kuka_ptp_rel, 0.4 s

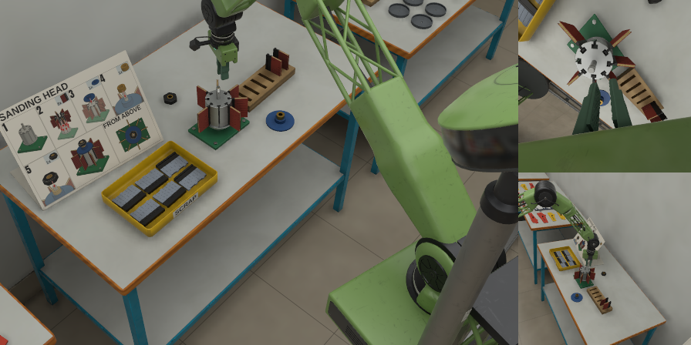R joints 1 55 86 0 40 99, 979 -9 191, 0 0 -100, 99 -16 0, 17. Torso joints 816. Base. Camera -320 775 1506, 53 -38 -76, -56 -83 3

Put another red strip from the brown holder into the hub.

PTP_REL {A1 6.41, A2 3.87, A3 -7.95, A4 -0.36, A5 3.95, A6 21.38}
GRIP(20.0)
